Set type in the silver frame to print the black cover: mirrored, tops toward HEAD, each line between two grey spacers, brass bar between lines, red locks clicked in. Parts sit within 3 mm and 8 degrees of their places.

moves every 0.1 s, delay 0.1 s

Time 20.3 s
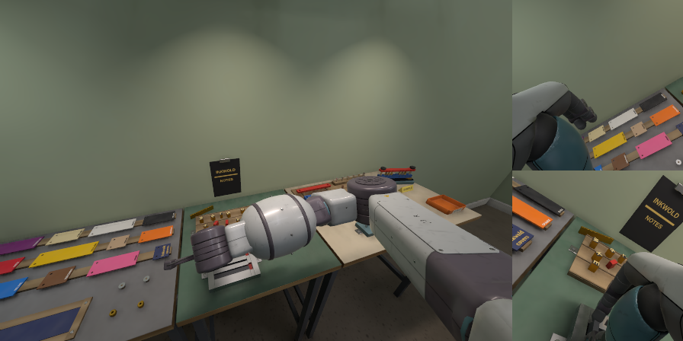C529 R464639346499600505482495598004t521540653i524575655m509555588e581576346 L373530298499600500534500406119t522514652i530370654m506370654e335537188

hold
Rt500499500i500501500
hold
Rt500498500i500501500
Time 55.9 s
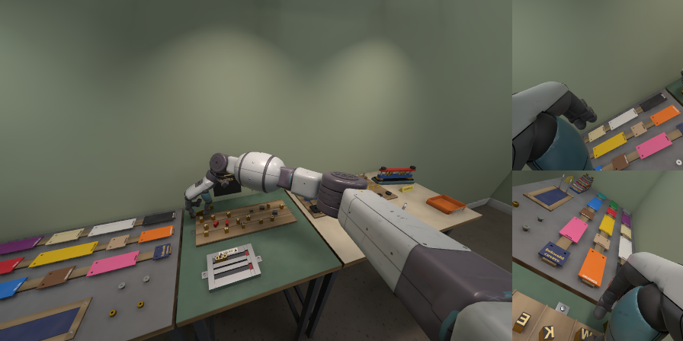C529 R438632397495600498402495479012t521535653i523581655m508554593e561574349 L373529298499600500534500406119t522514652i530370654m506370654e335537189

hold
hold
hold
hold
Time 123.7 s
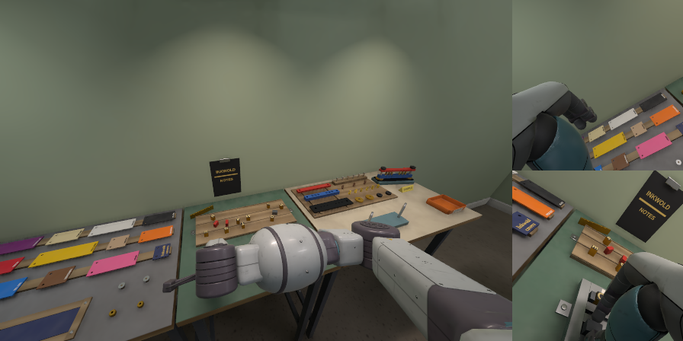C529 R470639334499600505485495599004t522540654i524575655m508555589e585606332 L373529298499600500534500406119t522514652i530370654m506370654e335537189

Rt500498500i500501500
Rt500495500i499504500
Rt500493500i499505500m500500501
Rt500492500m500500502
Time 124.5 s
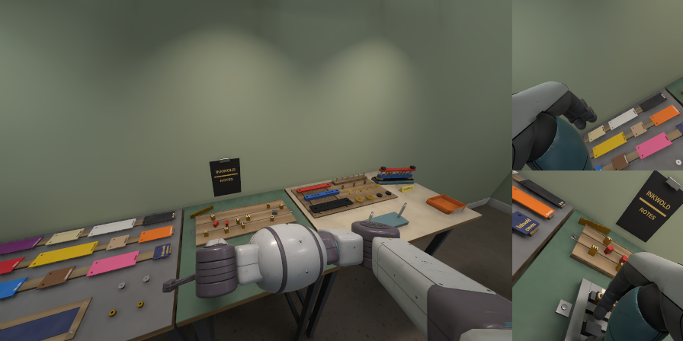C529 R470639334499600504485495599014t522534653i523581655m508555591e585606332 L373529298499600500534500406119t522514652i530370654m506370654e335537189

R500484501500501500500t500500501m500500501
R500479504500504500500t500502500
R499480512500511500500t500503500e485495507
R499486520500518500500e481486513
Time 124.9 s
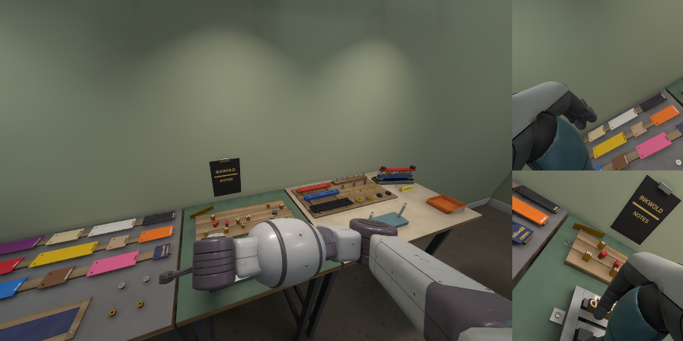C529 R470632335499600505489495599014t522533653i523581655m508554592e583604333 L373529298499600500534500406119t522514652i530370654m506370654e335537189

R498494523500520500500e481463523
R499498522500520499500e483446528
R500499522500519499500e484444526
R500500521500519500500e483450521
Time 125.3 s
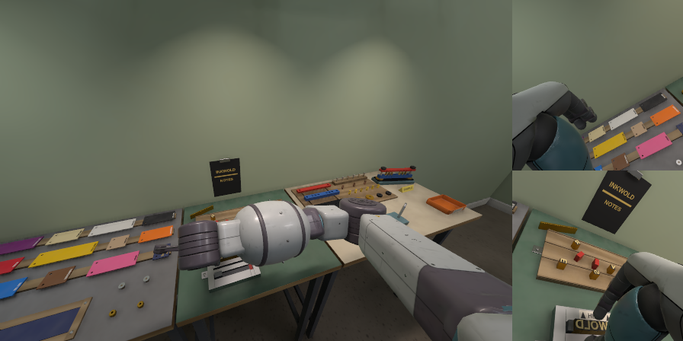C529 R469630343500600505514496599013t522535653i523581655m508554592e576591341 L373529298499600500534500406119t522514652i530370654m506370654e335537188

R499500527500525500500e477447519
R499498537500533500500e470443517
R499499543500538500500e466447513
R498501544499539500500e466458509
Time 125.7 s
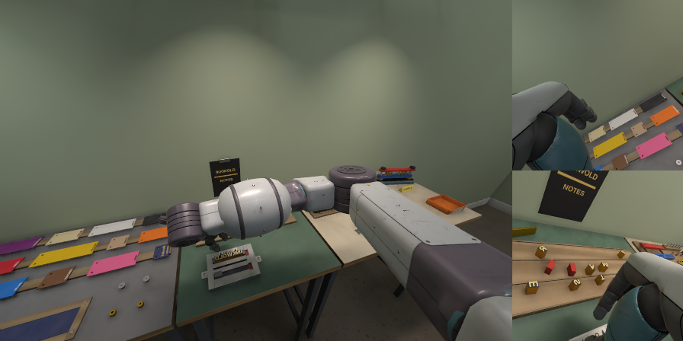C529 R469630357501600504555496583012t522535653i523581655m508554592e567569350 L373529298499600500534500406119t522514652i530370654m506370654e335537189

R498501543500539500500e467468505
R499503542500538500500e467474502
R500504534500531500500e472478501
R500504525500523500500e478483500
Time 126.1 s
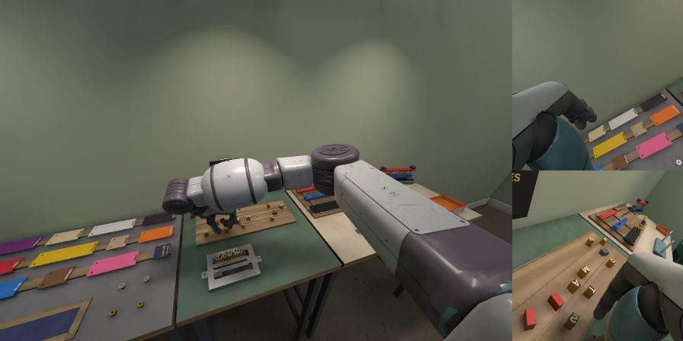C529 R469631375503600502591497542012t522535653i523581655m508554592e553555352 L373529298499600500534500406119t522514652i530370654m506370654e335537189

R500505514500513500500e485488500
R500502507501505500500e492489500
Re496494500
R500499500
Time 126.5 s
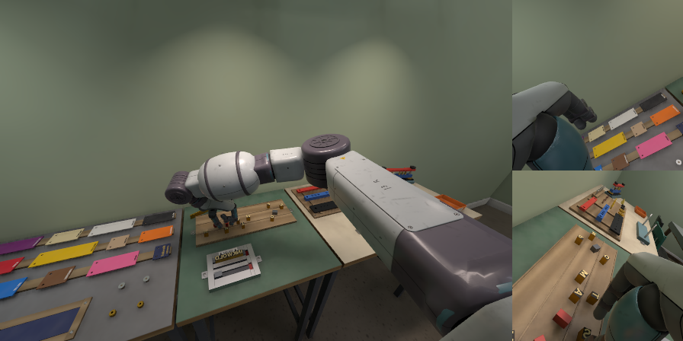C529 R469633380503600502597496526012t522535653i523581655m508554592e546548352 L373529298499600500534500406119t522514652i530370654m506370654e335537188

hold
hold
R500504500e498498500
R500506500e496495500
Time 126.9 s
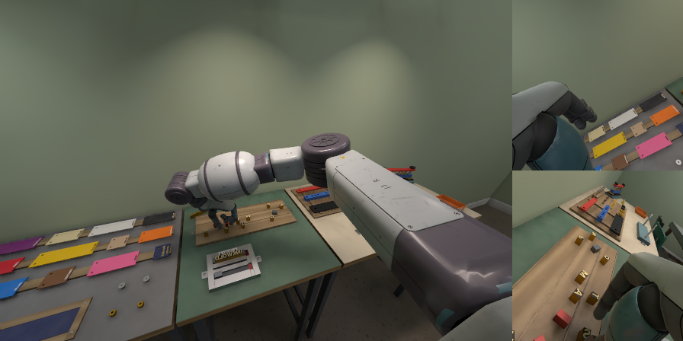C529 R469633380503600502596496526012t522535653i523581655m508554592e546548352 L373530298499600500534500406119t522514652i530370654m506370654e335537188

R500509500499501500500e495495500
R499511500e494497500
R500512500500500500500e494496499
R500510500e494494499
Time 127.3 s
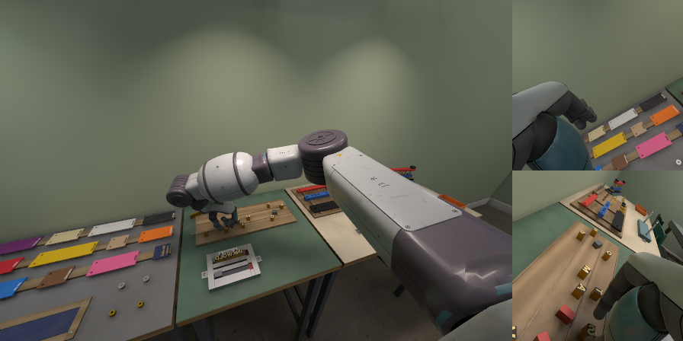C529 R469636380503600501597497525012t522535653i523581655m508554592e544546352 L373529298499600500534500406119t522514652i530370654m506370654e335537189

R500507500e495492499
R500507499e495495500
hold
hold
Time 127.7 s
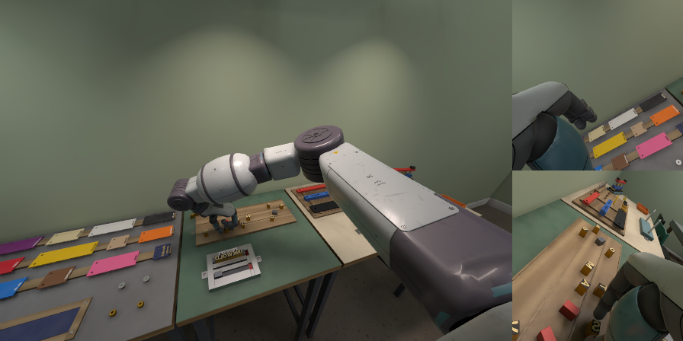C529 R469640380503600501597496526012t522535653i523581655m508554592e542544352 L373529298499600500534500406119t522514652i530370654m506370654e335537189

hold
hold
R500499500
R500499501
hold
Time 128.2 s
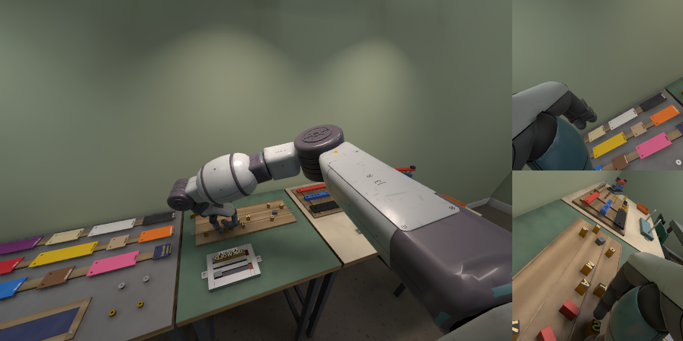C529 R469640380503600501597496526012t522535653i523581655m508554592e542543352 L373529298499600500534500406119t522514652i530370654m506370654e335537189

hold
hold
Rt500503500i501496500
Rt500505500i501495500
Ri501495500
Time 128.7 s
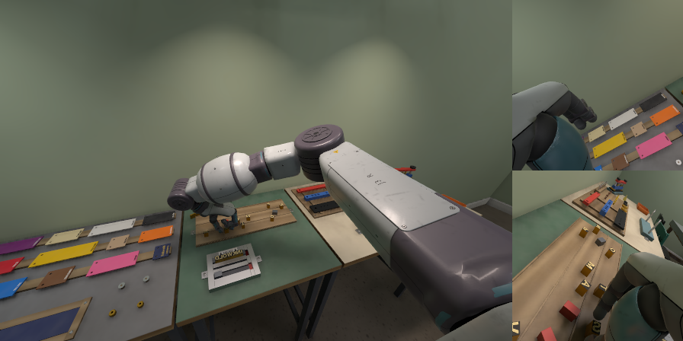C529 R469639380503600501597497526012t522535653i523580655m508554592e542543352 L373529298499600500534500406119t522514652i530370654m506370654e335537189

Rt499504500i500495500
Rt499504500i500495500
Rt500504500i500497500
Rt500502499i500498499m500500499
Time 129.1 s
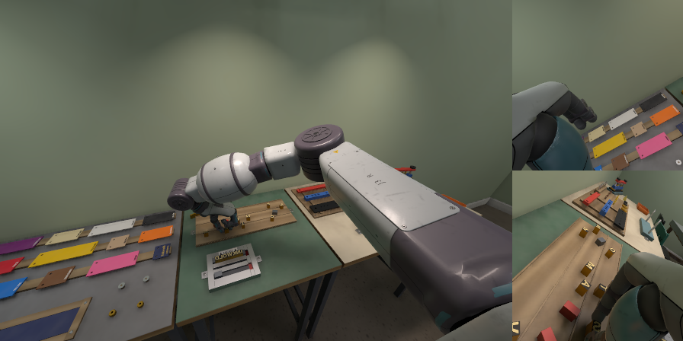C529 R469639380503600501597496526004t521540654i524575655m508554593e542543352 L373529298499600500534500406119t522514652i530370654m506370654e335537189

Rm500500498
R500498500m500500497
R500493500m500500497
R500486499e501485499
R501479498500499500500e500473498
R501477493500493501500e504469498
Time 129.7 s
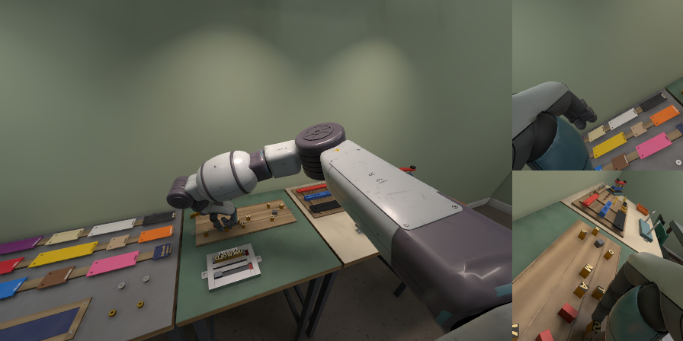C529 R469637380503600501597497526004t521540653i524575655m508555589e542541352 L373529298499600500534500406119t522514652i530370654m506370654e335537188

R502483484499485501500e512475499
R504490474498475501500e521482500
R506496466498467502500e526481499
R506499460497462502500e531486499
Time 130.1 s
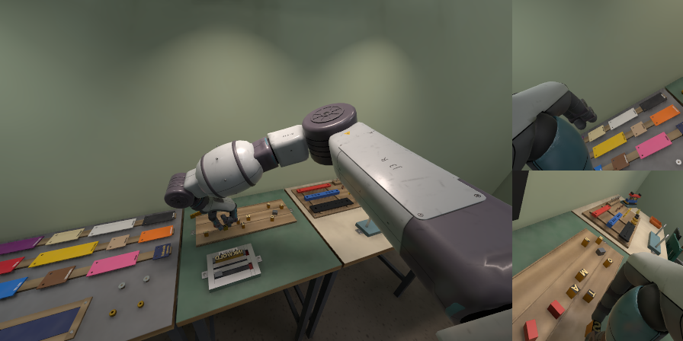C529 R470629374502600501589498545004t521540653i524575655m508555589e547530351 L373529298499600500534500406119t522514652i530370654m506370654e335537189

R506499457497460502500e537494500
R507501457496460502500e537497499
R506501458496460502500e535491497
R505500460496460501500e530489495
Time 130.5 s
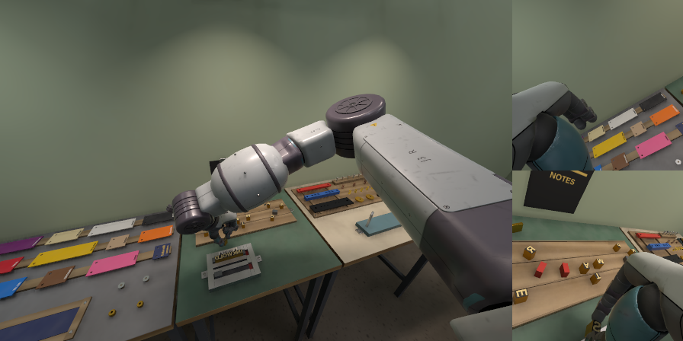C529 R472629358499600498557502582004t521540653i524575655m508555589e560526351 L373529298499600500534500406119t522514652i530370654m506370654e335537189

R505505459495461500500e529494496 L500501500500500500500
R504505466496466500500e524497496
R504506474497475500500e521500498
R501504485498485501500e512501498
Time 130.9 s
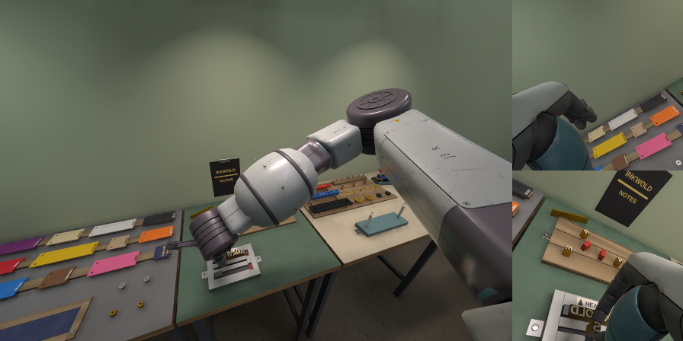C529 R474631341501600493503507600004t521540653i524575655m508555589e571523349 L373530298499600500534500406119t522514652i530370654m506370654e335537188

R500504494498493500500
hold
R501502500
R500500500
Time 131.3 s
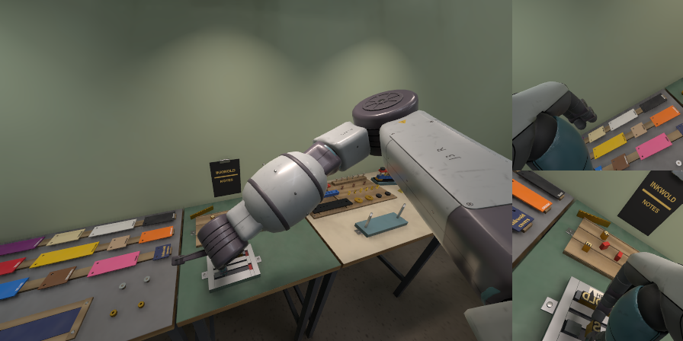C529 R474633336503600491483509598004t521540653i524575655m508555589e573524349 L373530298499600500534500406119t522514652i530370654m506370654e335537188

R500500500500500501500
hold
hold
R499505501499501500500
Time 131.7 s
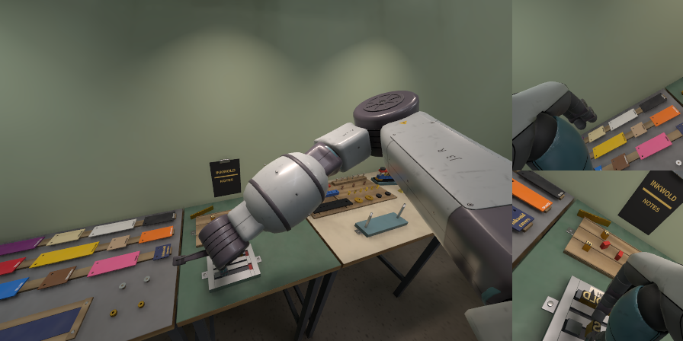C529 R474633336502600491483509598004t521540653i524575655m508555589e574524349 L373530298499600500534500406119t522514652i530370654m506370654e335537188

R498509501498502500500
R499510501
R500508501
R500506501
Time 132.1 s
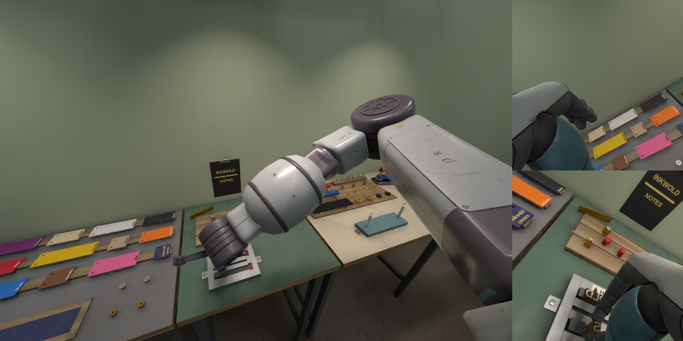C529 R474636336502599489485511598004t521540653i524575655m508555589e574527349 L373530298499600500534500406119t522514652i530370654m506370654e335537188

R500504501
R499503501501500501500
R499503501502500501500
R500503500504500501500t501502500m500500499e497501502
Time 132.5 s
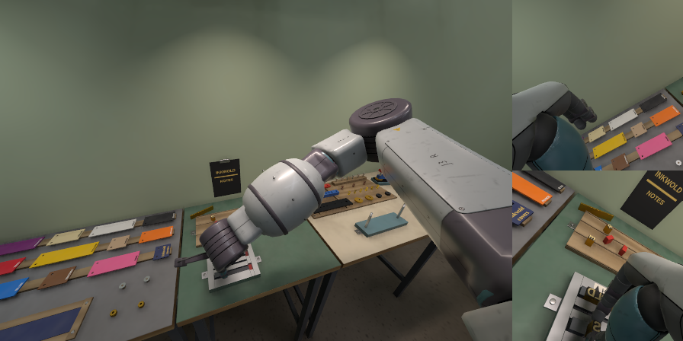C529 R474638336502599490485510598004t521540653i524575655m508555589e573529350 L373530298499600500534500406119t522514652i530370654m506370654e335537188

R501502498506500502500e493502501
R502503496508500503500
R500501496509500503500
R500504496
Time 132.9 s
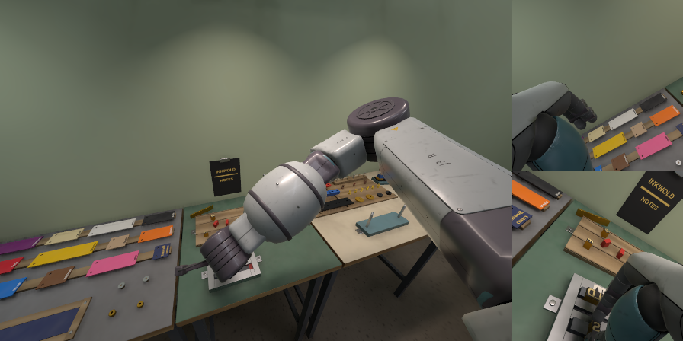C529 R474638336500600496485504599004t521540653i524574655m508555588e572528350 L373529298499600500534500406119t522514652i530370654m506370654e335536188

R498501498502500500500
R498501499501500500500
R498501499
hold
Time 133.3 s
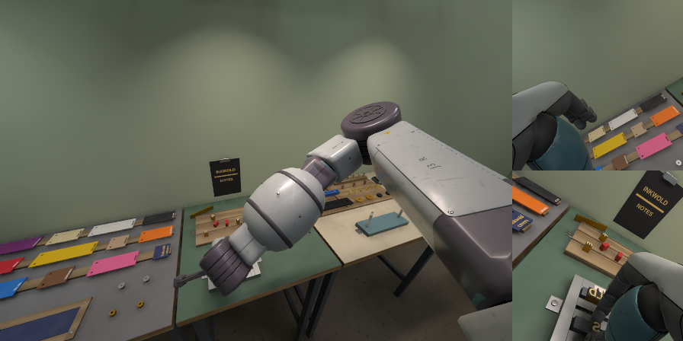C529 R473639335498600503484496599004t521540653i524574655m508555588e570530350 L373529298499600500534500406119t522514652i530370654m506370654e335537189

hold
hold
Rt501501500i500499500
Rt500499500i500499500
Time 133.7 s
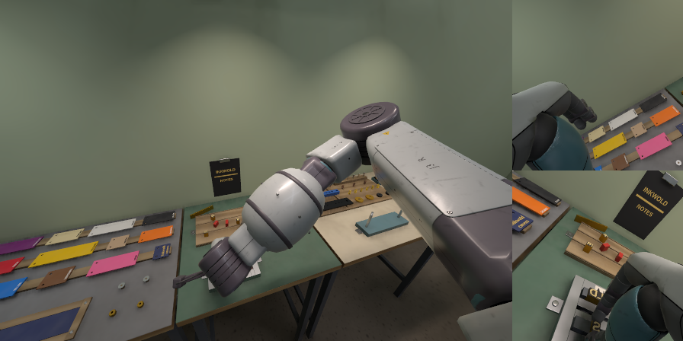C529 R473639335498600503484496599004t521540653i524575655m508555588e569531351 L373529298499600500534500406119t522514652i530370654m506370654e335537189

Ri500501500
hold
Rt500498500i500501500
Ri500502500
